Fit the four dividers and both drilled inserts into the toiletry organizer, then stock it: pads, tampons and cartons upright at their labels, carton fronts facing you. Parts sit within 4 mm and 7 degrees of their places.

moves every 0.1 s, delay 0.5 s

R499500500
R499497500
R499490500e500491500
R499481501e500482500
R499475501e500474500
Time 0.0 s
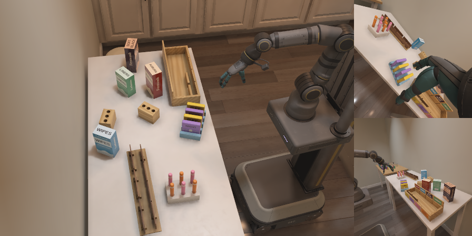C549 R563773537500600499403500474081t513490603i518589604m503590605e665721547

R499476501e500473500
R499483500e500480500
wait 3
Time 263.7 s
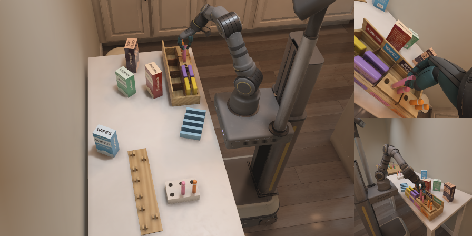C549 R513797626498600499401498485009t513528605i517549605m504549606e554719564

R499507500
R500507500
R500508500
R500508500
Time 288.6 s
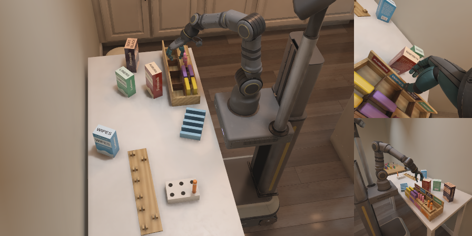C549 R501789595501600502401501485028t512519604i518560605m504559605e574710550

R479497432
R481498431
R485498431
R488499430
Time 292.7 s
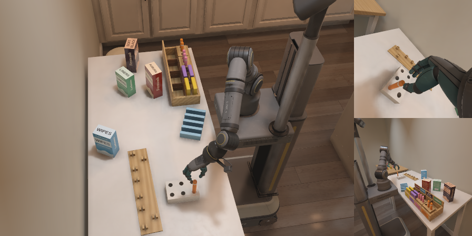C549 R520799438499600500401499485028t512519604i518560605m504559605e560719514

R499523501
R499519501
R499516502
R500512501
R500508501
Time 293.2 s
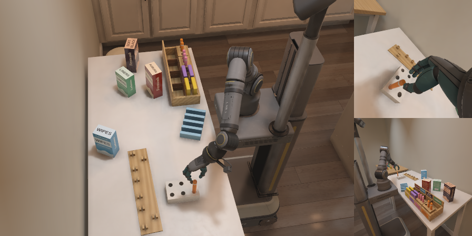C549 R520803438500600500401500485028t512519604i518560605m504559605e560720513

hold
hold
hold
R499500501
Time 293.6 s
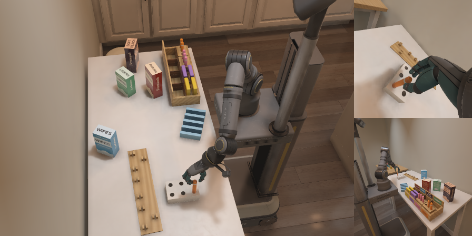C549 R520809438500600500401500485028t512519604i518560605m504559605e559722511

hold
hold
Rt500505500i500496500m500495500
hold
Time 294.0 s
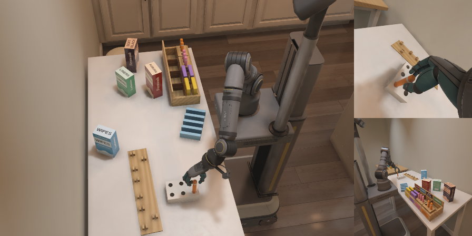C549 R520811438500600500401500485028t512519604i518560605m504559605e558722511

Rt500505500i500496500m500495500
Rt500504500i500496500m500495500
Rt500504500i500496500m500495500
Rt500504500i500496500m500495500
Rt500505500i500495500m500495500
Rt500499500i500495500m500499500
Rt500501499i500498500m500499499
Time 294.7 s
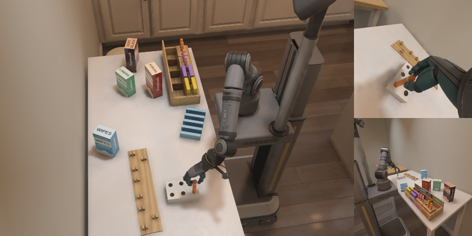C549 R520811438500600500401500485018t512524605i518556605m504554605e558722511

Rt501506498i500498499m500498499
Rt501512497i500497499m500497499
Rt501509498i500498499
Ri500497499
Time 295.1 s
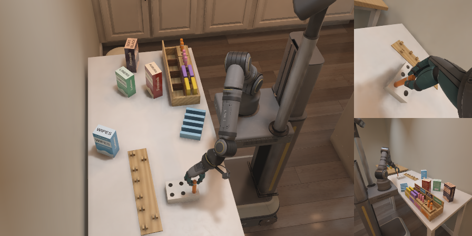C549 R520811438500600500401500485011t513527605i518551605m504550606e558722511

Rt500506498
hold
hold
R499486501
